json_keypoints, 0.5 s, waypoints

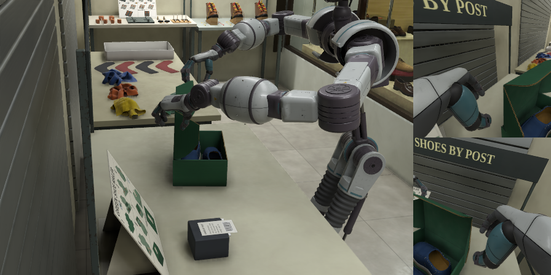R 607 -248 322, 21 37 -90, 95 13 28, 52, tips 22 22 153, 30 94 154, 6 94 154. L 705 212 299, 5 -47 -88, -93 31 -22, 52, tips 22 -22 153, 30 -94 155, 6 -94 154. Base. Camera 693 1938 945, -6 -92 -38, -100 5 3
{"right": {"points": [581.4, -293.0, 430.5, 572.3, -252.7, 312.2, 641.0, -243.4, 332.1], "thumb": [21.8, 21.7, 152.9], "index": [30.0, 94.4, 154.1], "middle": [5.6, 93.9, 154.2]}, "left": {"points": [699.2, 269.1, 404.9, 671.6, 223.6, 291.5, 738.3, 201.4, 307.1], "thumb": [21.8, -21.7, 153.2], "index": [29.9, -93.9, 154.7], "middle": [6.1, -94.5, 154.3]}, "base": [0.0, 0.0, 0.000]}

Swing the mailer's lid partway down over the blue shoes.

{"right": {"points": [677.8, -306.2, 405.0, 651.6, -258.3, 292.3, 719.0, -239.7, 307.2], "thumb": [21.7, 21.9, 152.9], "index": [29.9, 94.2, 154.1], "middle": [5.7, 93.4, 153.8]}, "left": {"points": [699.1, 268.3, 404.8, 671.4, 222.7, 291.4, 738.1, 200.5, 306.9], "thumb": [21.6, -22.4, 153.1], "middle": [6.1, -93.9, 154.2]}, "base": [-0.6, 0.2, 0.000]}
